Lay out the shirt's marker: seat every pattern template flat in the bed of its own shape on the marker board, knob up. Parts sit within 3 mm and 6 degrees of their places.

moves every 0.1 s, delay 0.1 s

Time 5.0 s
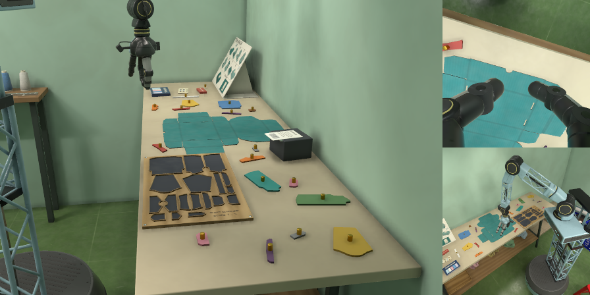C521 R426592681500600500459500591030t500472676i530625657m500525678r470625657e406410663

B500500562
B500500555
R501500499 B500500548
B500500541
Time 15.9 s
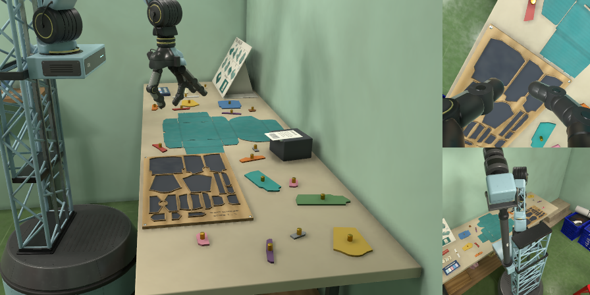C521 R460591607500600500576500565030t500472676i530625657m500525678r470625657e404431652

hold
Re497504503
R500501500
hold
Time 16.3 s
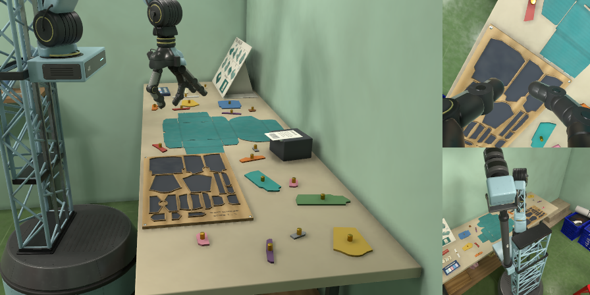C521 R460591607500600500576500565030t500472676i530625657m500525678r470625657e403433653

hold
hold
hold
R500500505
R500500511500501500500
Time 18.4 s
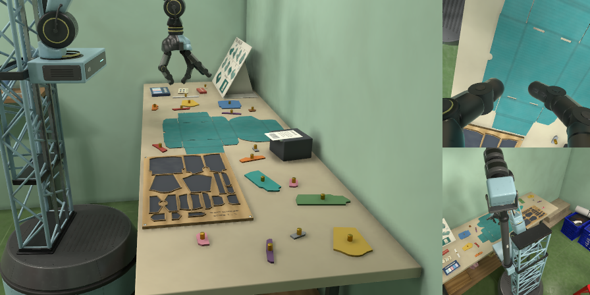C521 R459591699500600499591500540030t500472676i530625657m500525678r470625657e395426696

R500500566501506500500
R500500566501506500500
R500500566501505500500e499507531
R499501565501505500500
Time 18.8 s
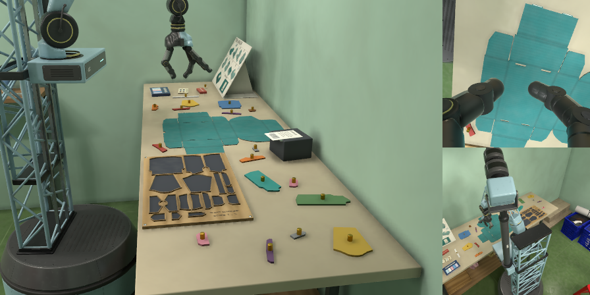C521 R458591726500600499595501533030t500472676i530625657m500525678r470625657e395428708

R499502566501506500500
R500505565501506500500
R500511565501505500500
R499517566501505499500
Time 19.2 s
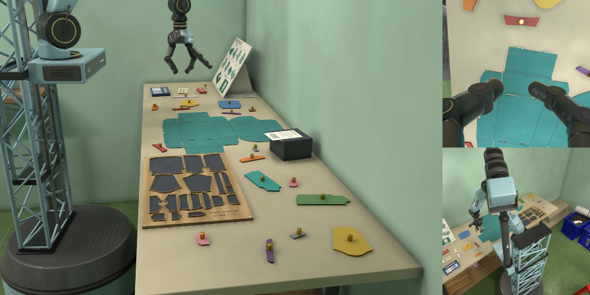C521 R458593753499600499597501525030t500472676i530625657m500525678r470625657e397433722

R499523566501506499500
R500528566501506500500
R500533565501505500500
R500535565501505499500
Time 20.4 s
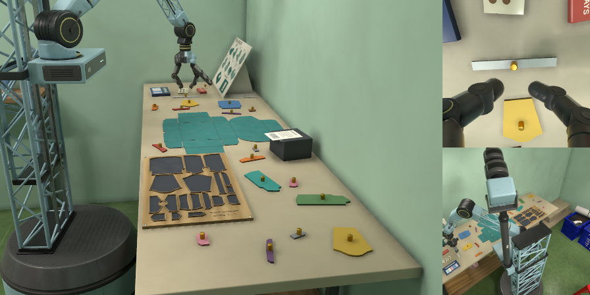C521 R456629822500600499600500504030t500472676i530625657m500525678r470625657e405471770

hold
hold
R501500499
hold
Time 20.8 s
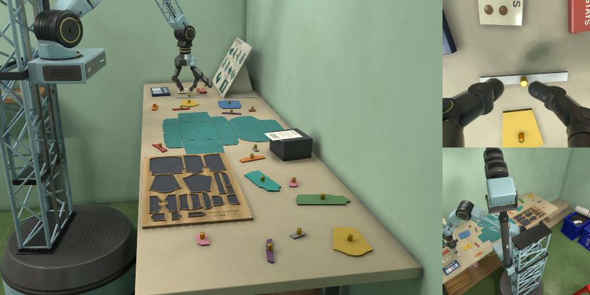C521 R456630823500600499600500504030t500472676i530625657m500525678r470625657e405472771

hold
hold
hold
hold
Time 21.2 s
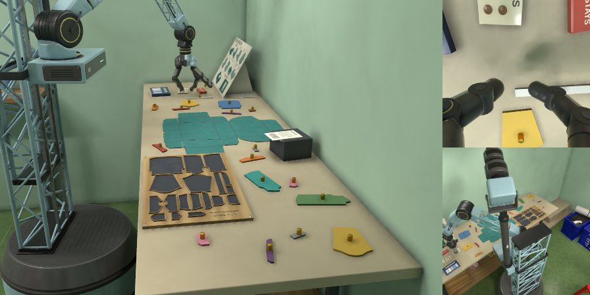C521 R456631823500600500600500504030t500472676i530625657m500525678r470625657e405472771

R500500499500497501500
R501499499500493501500
R504499499500486500500
R505499499500479500500
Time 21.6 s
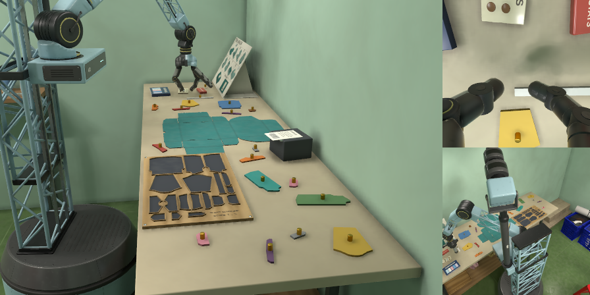C521 R457630823500600500599500514030t500472676i530625657m500525678r470625657e407472770

R506500498500470500500
R508500497500464500500
R509500497501461500500
R509499497500460500500
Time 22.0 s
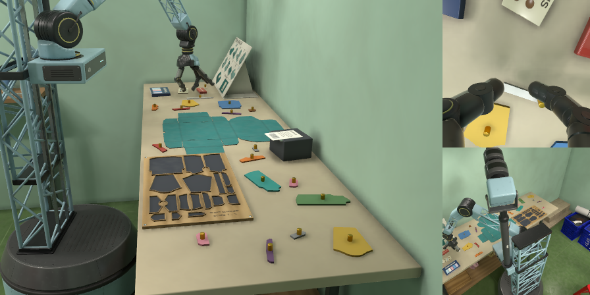C521 R460630822500600500581500558030t500472676i530625657m500525678r470625657e414472764

R509500497500460500500
R508500497500461501500
R508500497500461501500
R509499497500461500500
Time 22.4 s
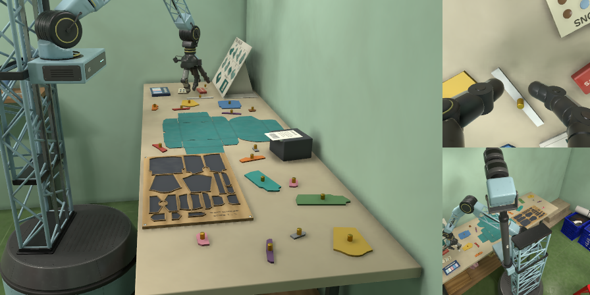C521 R463631821500600500543500590030t500472676i530625657m500525678r470625657e421473759

R508499497500461500500
R509500497500461500500e517505486
R509500497500461500500
R508500498500461500500
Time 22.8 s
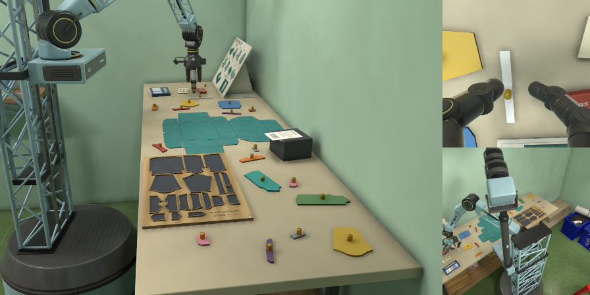C521 R467630820500600500481500598030t500472676i530625657m500525678r470625657e430475752

R508500497500461500500
R509500497500460500500
R509500497500460501500
R508500497500461501500
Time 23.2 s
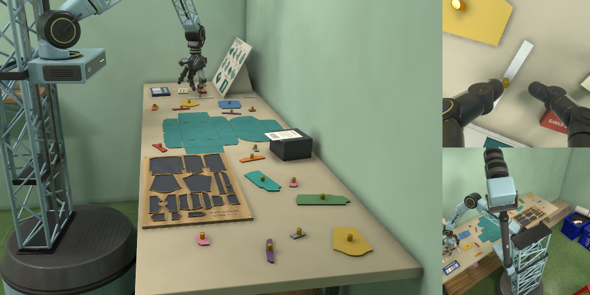C521 R470630819500600500430500572030t500472676i530625657m500525678r470625657e438479745

R509501497500461500500
R508500498501461500500
R507500498500465500500
R507500498500470500500
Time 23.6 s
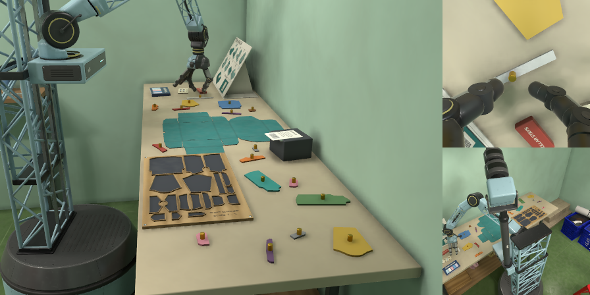C521 R474630818500600500403500525030t500472676i530625657m500525678r470625657e445483738

R505499499500476500500
R503500499500483500500
R502500498500490500500
R501500500
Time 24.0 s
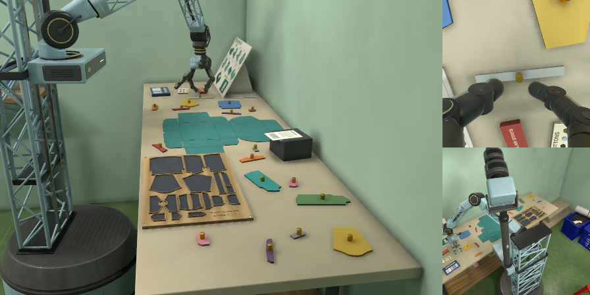C521 R476630818500600500400500498030t500472676i530625657m500525678r470625657e447485735

R500500500500499500500
R500500500
hold
hold
hold
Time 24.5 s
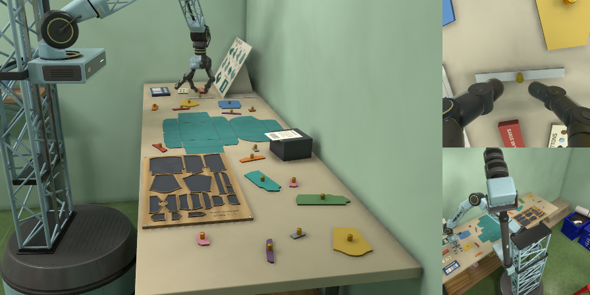C521 R476630818500600500400500498030t500472676i530625657m500525678r470625657e448485735

hold
R498501500
R496503500
R496504501
R497504501
R499504500
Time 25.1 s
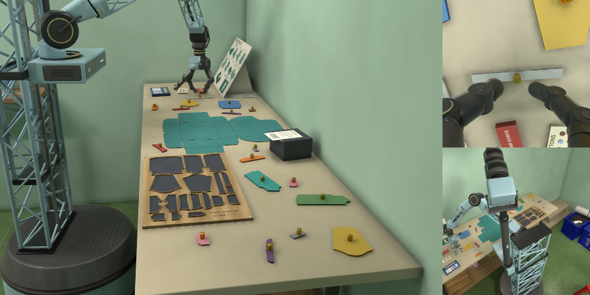C521 R474632818500600500400500498030t500472676i530625657m500525678r470625657e447486736

R500505499
R500505500
R500505500
R500504500
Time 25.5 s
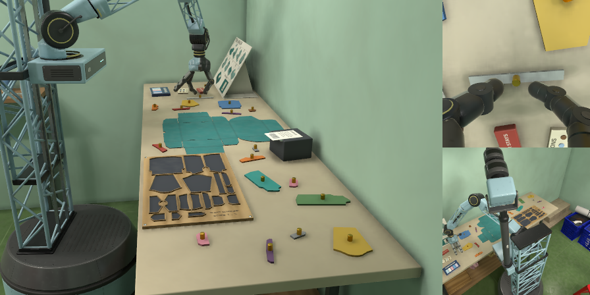C521 R474634818500600500400500498030t500472676i530625657m500525678r470625657e448487737

R500504499
R500505500
R500505500
R500505500
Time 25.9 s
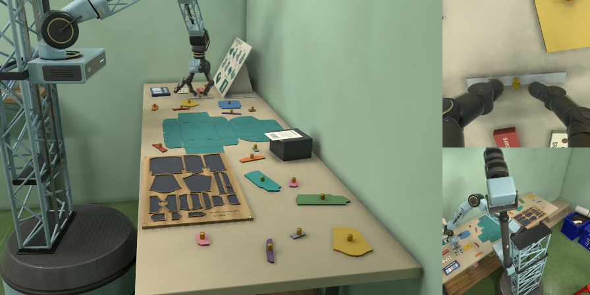C521 R474636818500600500400500498030t500472676i530625657m500525678r470625657e448488737

R500504499
R500505499
R500505500
R500500500
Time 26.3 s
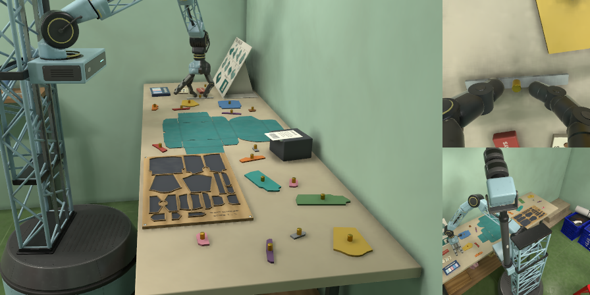C521 R474637818500600500400500498030t500473675i530625657m500526678r470625657e448489738

hold
hold
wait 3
R499499499
Rt500503500m500496500
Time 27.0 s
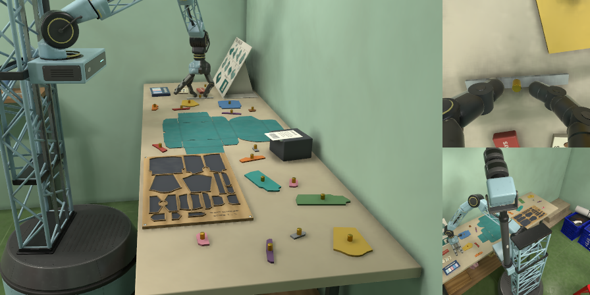C521 R474637818500600500400500498030t500473676i530625657m500526678r470625657e448489738

R500500499501500500500t500504500
R500501499t500504500m500495500
Rt500504500m500495500
Rt500504500m500495500
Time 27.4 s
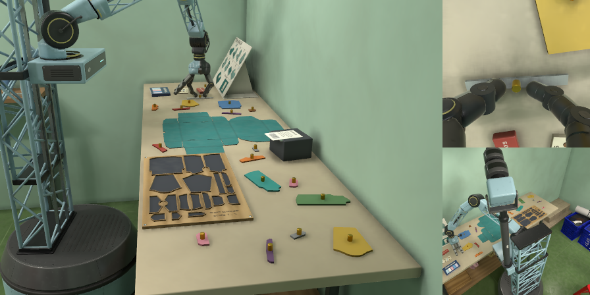C521 R474637818500600500400500498023t500475675i530625657m500522678r470625657e448489737

Rt500504500m500495500
Rt500504500m500495500
Rt500504500m500495500
Rt500504500m500495500
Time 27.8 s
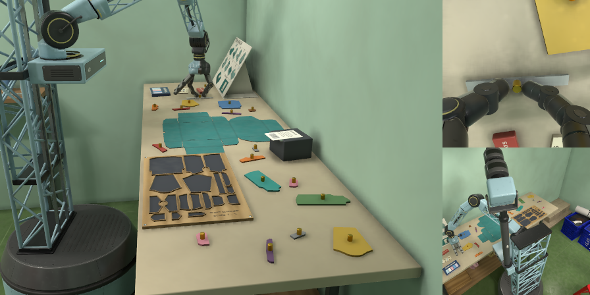C521 R474637818500600500400500498014t500479675i530625657m500517678r470625657e448489737

Rt500504500m500501500
Rt500499500m500499499
Rt500503499i500499501m500493498r500499501
Rt500505498i500495504m500487495r500495504
R500500500t500508497i500491508m500484494r500491508
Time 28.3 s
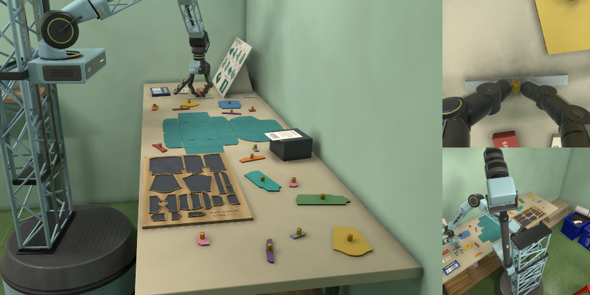C521 R474637818500600500400500498008t500482675i530623658m500513678r470623658e448489737

R500497500m500486494
R500494499t500509497i500492506r500492506
R501489495i500492506r500492506
R501485489500501500500i500492506r500492506
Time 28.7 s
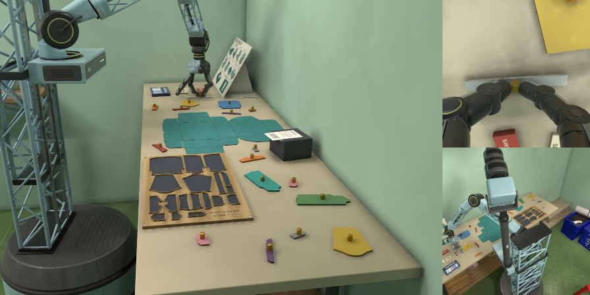C521 R474636818500600500400500498007t500482675i530614666m500512678r470614666e448488737

R502483476500504500500i500492505r500492505
R503483463500507500500i500496503r500496503
R505486447500509500500
R506490437500510500500i500498501r500498501
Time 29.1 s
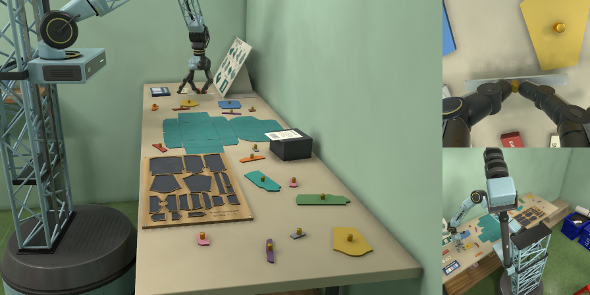C521 R475629806500600501400500504007t500483675i530607671m500512678r470607671e447480730

R507495432500511501500i500500499r500500499
R506499432500512501500
R507500433499512501500
R506500433499511501500
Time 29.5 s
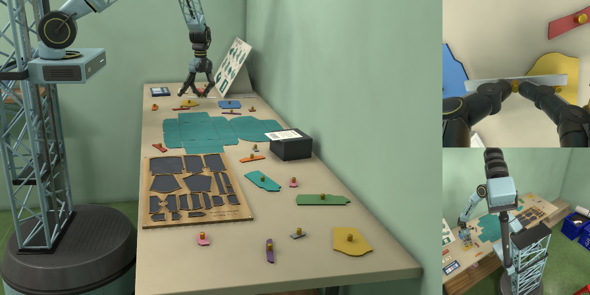C521 R478628779500600501402500520007t500483675i530602674m500513678r470602674e446469714

R506500433500511501500
R507500431500511500500
R507500432499512500500
R506500433499512500500
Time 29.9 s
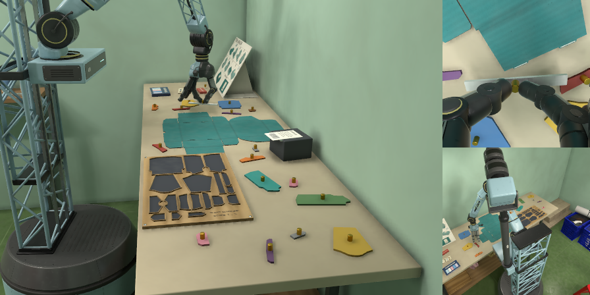C521 R482628748501600501407500538007t500483675i530602674m500512678r470602674e444462696

R506501433499511501500
R506500432500511501500
R507500432500512500500
R506500432499512500500
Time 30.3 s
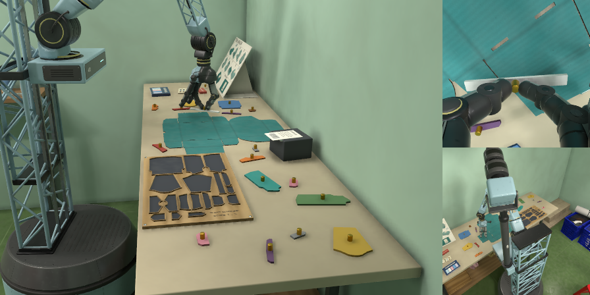C521 R484628724500600501414499551007t500483675i530602674m500512678r470602674e443459684

R507500433499511500500
R506500432499511500500
R506500432500511500500
R506500433500512500500
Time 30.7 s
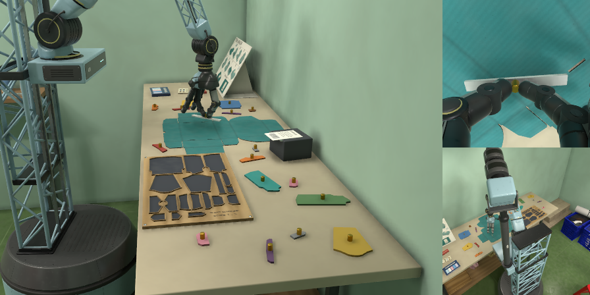C521 R487628692500600500424500565007t500483675i530602674m500512678r470602674e439457664

R507500433500512500500
R506500432500511500500
R506500432499511500500
R506500432499512500500
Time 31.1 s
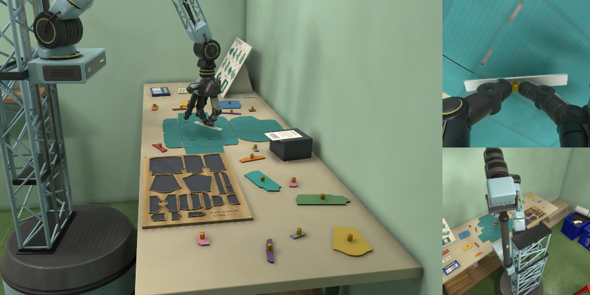C521 R490628665500600500436500577007t500483675i530602674m500512678r470602674e435459646

R507501433500512500500
R507500432500512500500
R506500432500511500500
R506500434499511500500
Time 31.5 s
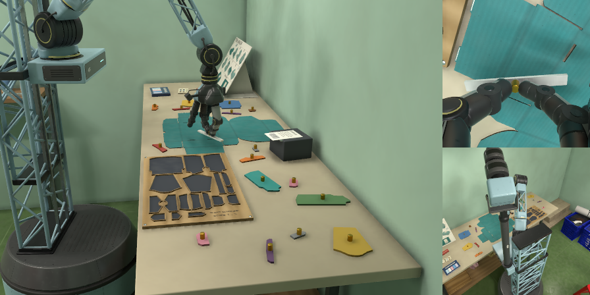C521 R493628640500600501448499586007t500483675i530602674m500512678r470602674e431461634

R506501433499511500500
R507500433499512500500
R506500432500512499500
R506500433500511499500
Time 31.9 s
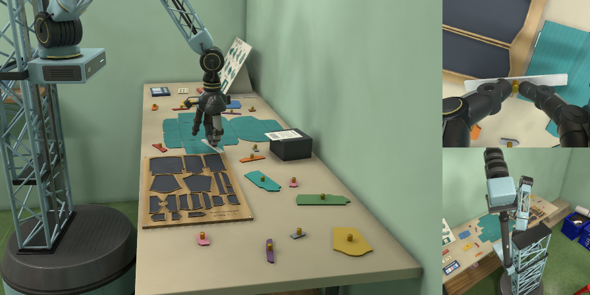C521 R496628609500600501465499594007t500483675i530602674m500512678r470602674e425468617

R506500432499511500500
R507500433499512500500
R507501434499512500500
R506502433499511499500
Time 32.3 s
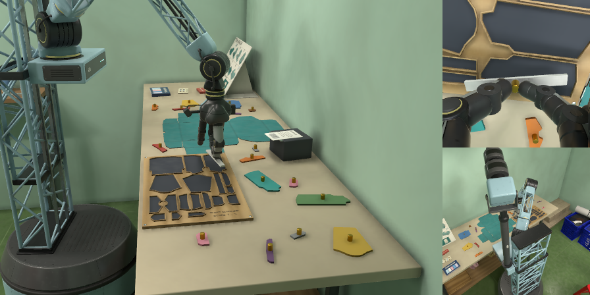C521 R499628585500600501479499598007t500483675i530602674m500512678r470602674e422474608

R506503439499510499500
R505504447499509500500
R504505460499507500500
R503505472499505499500
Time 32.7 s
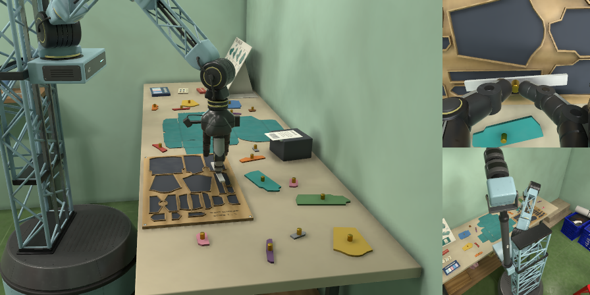C521 R502630560499600501494499600007t500483675i530602674m500512678r470602674e421487598

R502504484499503499500
R501502492
R500502498
hold
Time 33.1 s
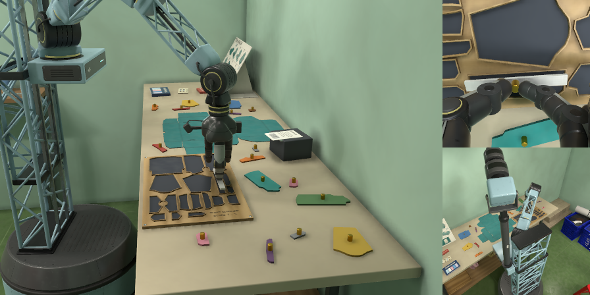C521 R502631555500600500496500600007t500483675i530602674m500512678r470602674e421490596

hold
hold
R501502501500501500500
R501504503500502500500
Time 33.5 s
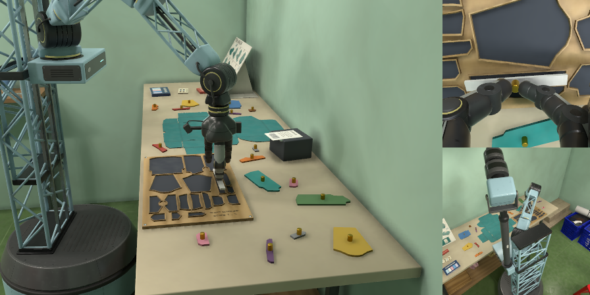C521 R502632555500600500497500600007t500483675i530602674m500512678r470602674e422490596

R501506503
R501506501
R500506500
R500505500
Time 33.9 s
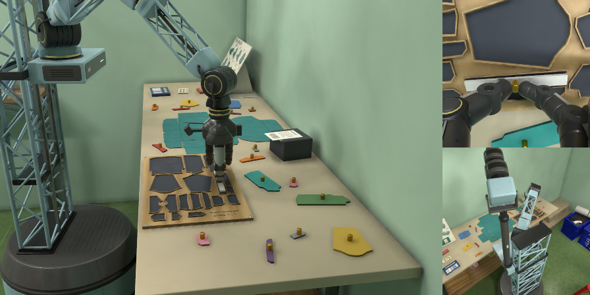C521 R502634556500600500498500600007t500483675i530602674m500512678r470602674e423491596

R500503500
R500502500
hold
hold
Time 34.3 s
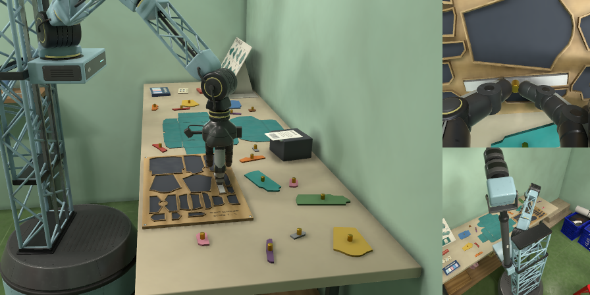C521 R502635556500600500498500600007t500483675i530602674m500513678r470602674e423492596

Rt500507497i500505497m500491496r500505497
Rt500502499i500502499m500497499r500502499
R500499500t500499500i500501500m500501500r500501500
Ri500499500r500499500
R500499500t500499500
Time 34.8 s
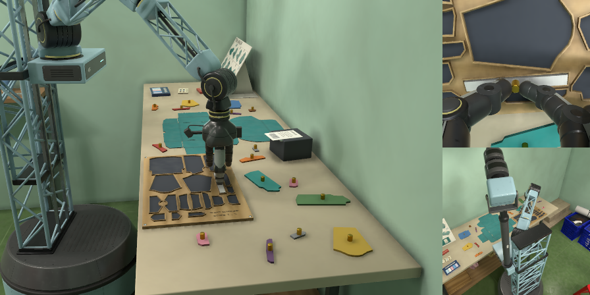C521 R502635556500600500498500600009t500482675i530602674m500514678r470602674e423492596

R500498501t500499500m500500499
R500496500t500496500i500505497m500504500r500505497
R500494501t500492500i500511493m500509500r500511493
R501491504t500490500i500515490m500511500r500515490
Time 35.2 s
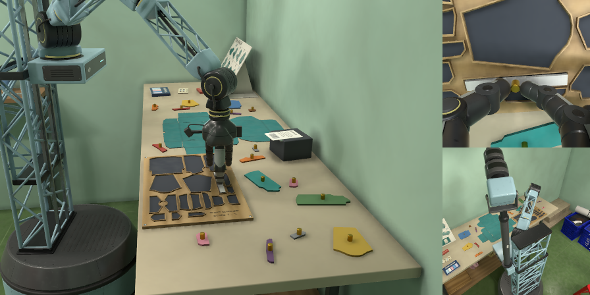C521 R502634556500600500498500600014t500479676i530604673m500516678r470604673e422491596

R502489511t500494500i500515490m500508500r500515490
R504488524i500512490r500512490
R507489537i500508493r500508493
R510492551
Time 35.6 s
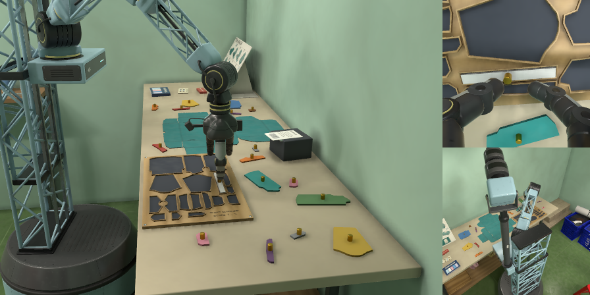C521 R503630560500600500498500600030t500472676i530619662m500525678r470619662e423487599

R512495560
R513498566i500505496
R513499567501500500500r500505496
R513499567i500505496
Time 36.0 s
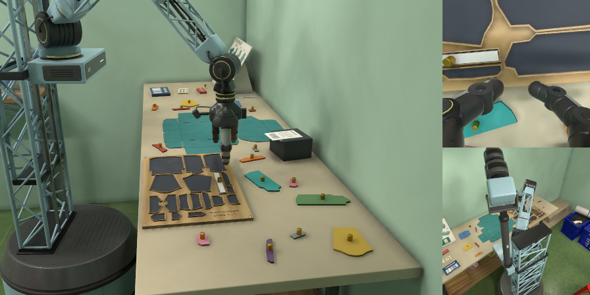C521 R508628584500600499498501600030t500472676i530620661m500526678r470620661e428479610

R513499566r500505496
R513499566i500501499
R513500567i500501499
R513500566
